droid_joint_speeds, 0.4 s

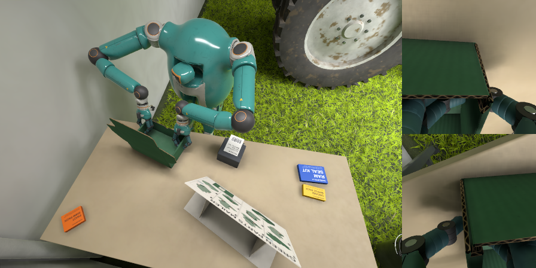R joints 67 62 -84 129 43 -69 4, 381 -167 31, 35 7 -93, 2 100 9, 3, tips 0 -12 145, 12 8 146, -12 9 146. L joints 78 40 -88 120 49 -86 12, 386 84 41, 35 8 -93, -1 100 8, 6, tips 0 14 144, 12 -10 143, -12 -10 143. Torso joints 483. Base. Camera 787 402 898, -50 -25 -83, -44 90 0

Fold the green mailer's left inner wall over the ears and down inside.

[0.00, 0.00, 0.00, 0.00, 0.00, 0.00, 0.00, 1.00, 0.000, 0.000, 0.000, 0.000, 0.000, 0.000, 0.000, 0.000, 0.000, -0.24, 0.48, 0.12, 0.24, -0.17, 0.73, -0.24, 1.00, 0.000, -0.003, -0.002, 0.000, 0.005, 0.000, 0.000, 0.008, -0.003, 0.000, 0.000, 0.000, 0.000]
